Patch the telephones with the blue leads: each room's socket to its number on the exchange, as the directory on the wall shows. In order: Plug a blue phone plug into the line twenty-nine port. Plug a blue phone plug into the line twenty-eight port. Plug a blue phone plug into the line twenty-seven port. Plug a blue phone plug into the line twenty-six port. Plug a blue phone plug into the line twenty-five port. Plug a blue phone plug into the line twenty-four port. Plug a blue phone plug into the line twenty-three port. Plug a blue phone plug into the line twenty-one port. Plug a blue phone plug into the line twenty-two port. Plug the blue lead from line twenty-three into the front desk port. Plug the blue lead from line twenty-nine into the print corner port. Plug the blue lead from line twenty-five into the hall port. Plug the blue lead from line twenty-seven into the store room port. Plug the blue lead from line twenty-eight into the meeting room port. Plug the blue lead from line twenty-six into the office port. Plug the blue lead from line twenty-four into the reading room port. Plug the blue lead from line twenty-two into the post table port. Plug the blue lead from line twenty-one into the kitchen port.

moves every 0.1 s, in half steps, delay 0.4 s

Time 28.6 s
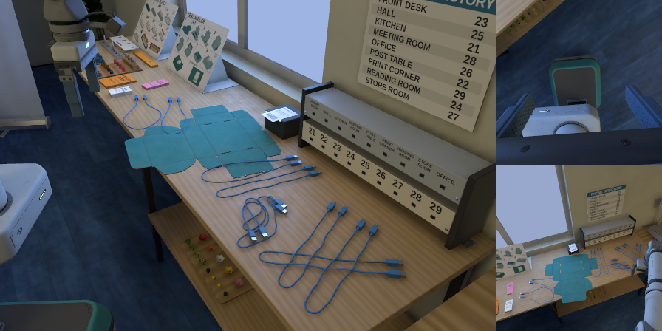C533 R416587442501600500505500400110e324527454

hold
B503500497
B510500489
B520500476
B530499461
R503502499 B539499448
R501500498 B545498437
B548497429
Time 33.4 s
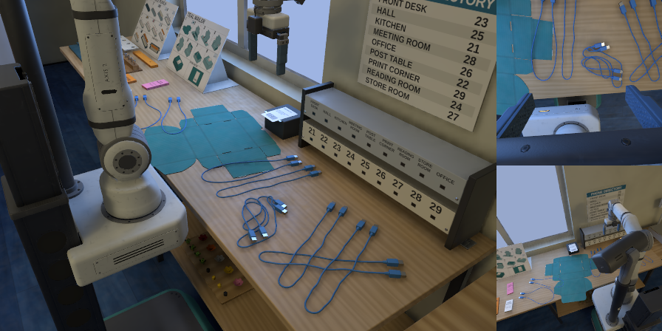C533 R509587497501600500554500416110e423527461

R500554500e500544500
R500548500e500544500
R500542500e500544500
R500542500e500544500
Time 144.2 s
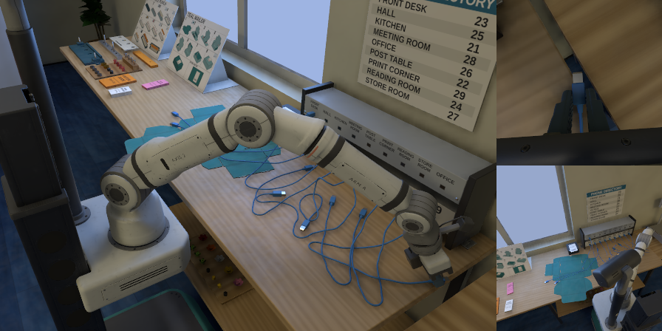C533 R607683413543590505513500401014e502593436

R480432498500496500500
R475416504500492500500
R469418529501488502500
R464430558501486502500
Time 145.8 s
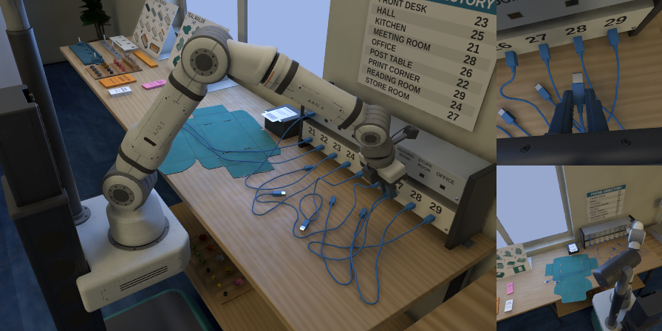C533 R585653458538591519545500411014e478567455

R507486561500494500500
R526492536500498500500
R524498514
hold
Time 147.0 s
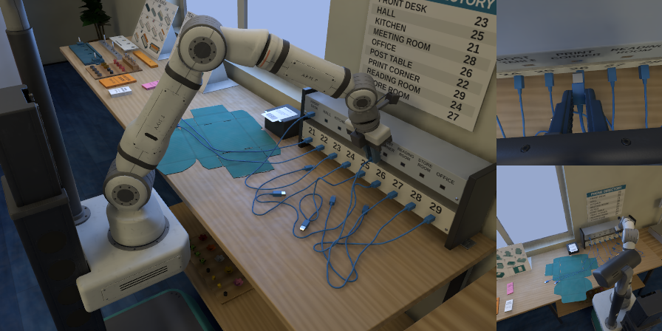C533 R583646485535591523555500416014e474564465

R519502511
R520504512502500496500
R522504516
R521506514503500495500
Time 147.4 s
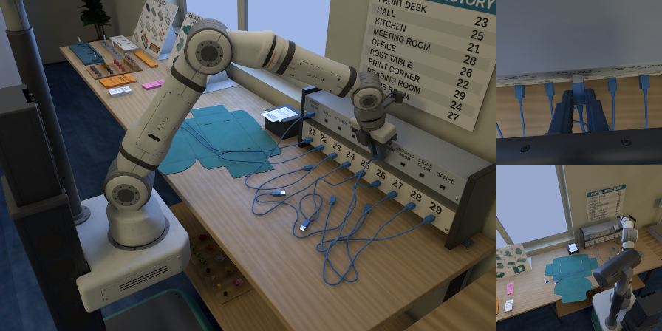C533 R586646487535591523555500416014e477566466

R521506514
hold
R516504510502500496500
R511502507500500497500
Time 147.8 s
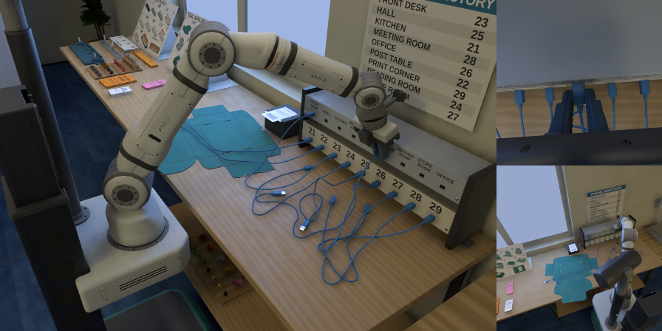C533 R588646488536590523555500416014e479567467

R504500502499500498500
R499498498498500501500
R498498497
hold
hold
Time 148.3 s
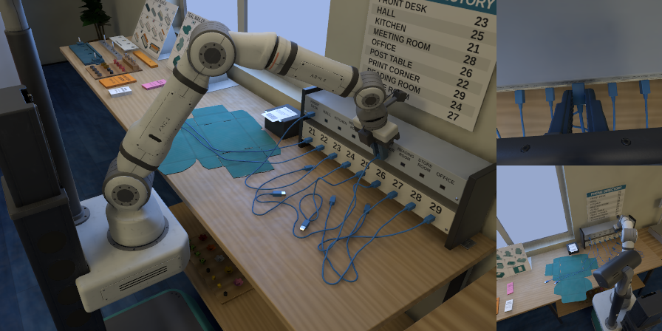C533 R588646488536590523554500416014e479567467

R498498497500500500511
hold
hold
hold
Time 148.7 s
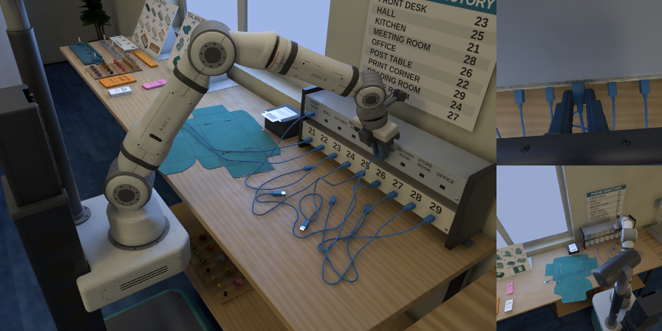C533 R588646488535591523555500416014e479567467

R493492498
R480478490500502500500
R469474486500510500500
R465486484500524500500
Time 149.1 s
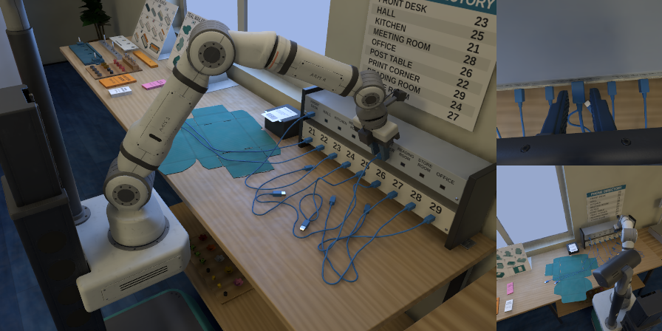C533 R588645488535591523555500416025e479567467

R467500488500534500500
R471506489500536500500
R475508491498536501500
R477510493498538501500
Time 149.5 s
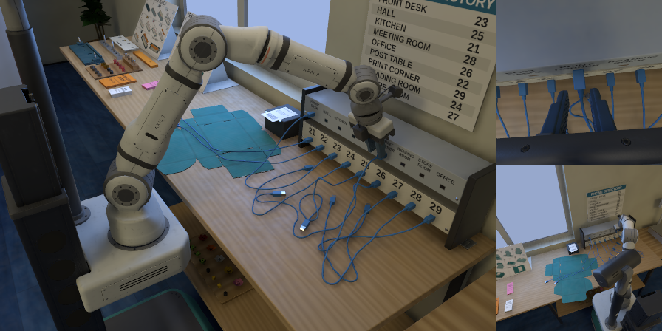C533 R584642486536591522552500415025e474564466

R477510493500538500500
R478508492500536500500
R479506493500536500500
R481508495500538500500
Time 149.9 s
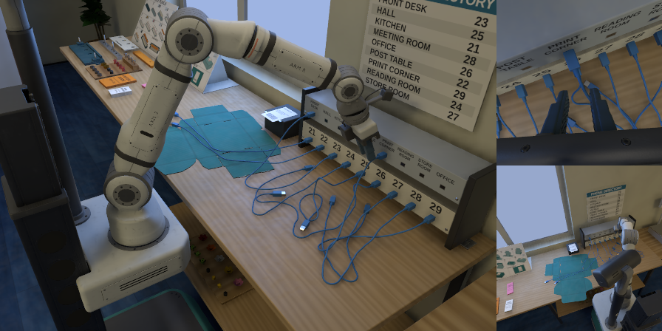C533 R578643484540591512529500404025e467560467

R482508494500538500500
R481508492498538501500
R481506492498538501500
R482506494500538500500
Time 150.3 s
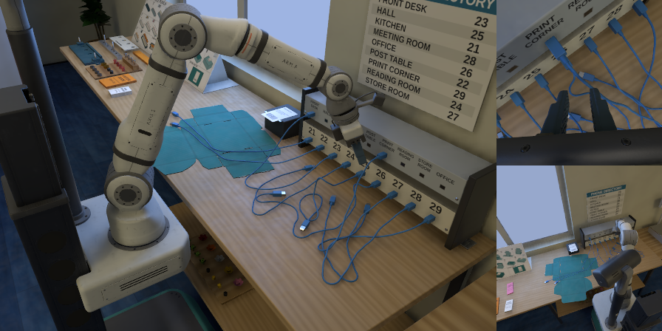C533 R573645482542591499498500400025e463559468

R482506494500536500500
R482508494500536500500
R483508495500538500500
R483508495500538500500
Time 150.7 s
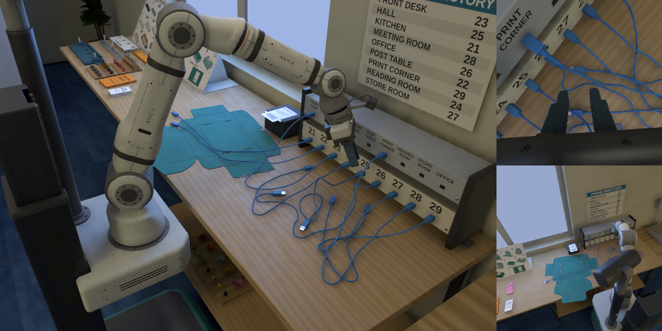C533 R569647481540591487471500404025e462558470

R483506495500538500500
R482506494500536500500
R482508494498536501500
R482508494498538501500
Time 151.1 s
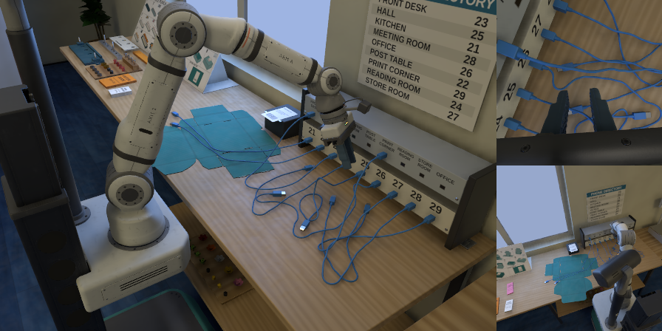C533 R566648480536591479449500414025e462558471

R483506495500538500500
R483506495500536500500
R482506494500536500500
R482508494500538500500
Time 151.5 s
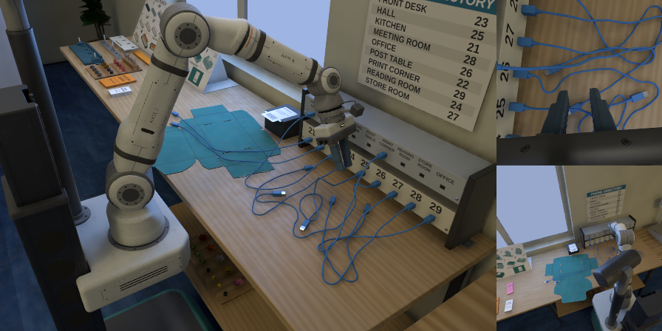C533 R562650479529591470428500431025e464559473

R482508494500538500500
R482508494500536500500
R482506494500536500500
R481506492498536501500
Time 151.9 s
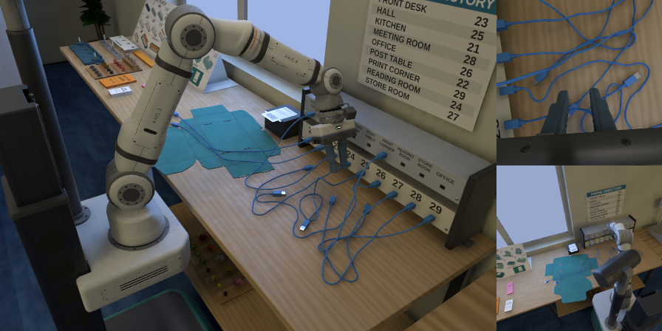C533 R558651477518591462410500456025e466561475

R481508492498538501500
R479508493500538500500
R479508493500536500500
R479510493500536500500
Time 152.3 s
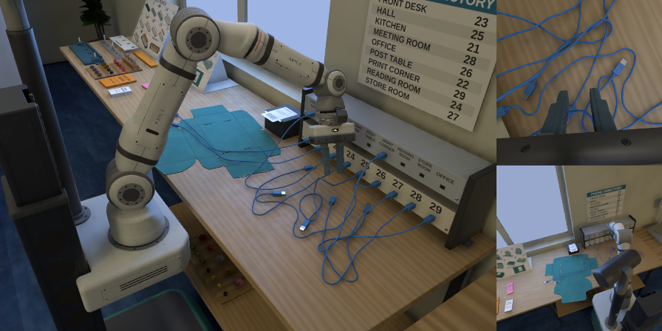C533 R554653476508591459402500482025e469562475

R478512492500536500500
R474512490500538500500
R473518488500536500500
R472526484498534501500
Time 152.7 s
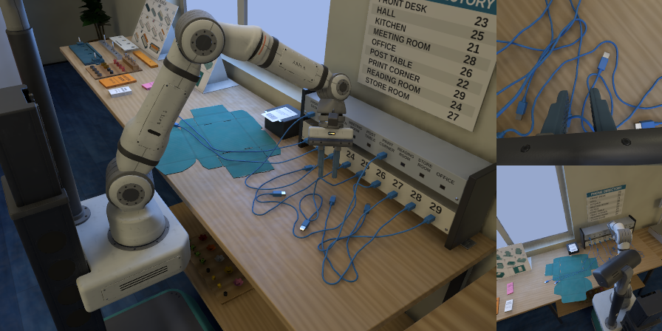C533 R551654475497591458400500506025e471563476

R470542478500524500500
R471564469500512500500
R474572467
R483562475
